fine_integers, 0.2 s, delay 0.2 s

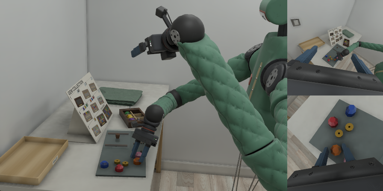R 644 179 38, 30 40 -86, 80 -60 0, 44. L 572 468 568, 50 -76 -41, -83 -56 2, 110. Base. Camera 477 1511 758, 10 -95 -30, -99 -12 3
64374,17886,3787,-25249,-12654,-6793,4382,57182,46789,56755,20167,-10510,12794,11000,0,0,0

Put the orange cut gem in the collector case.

64356,17881,3644,-25254,-12649,-6790,2482,57188,46757,56760,20166,-10513,12799,11000,4,2,1
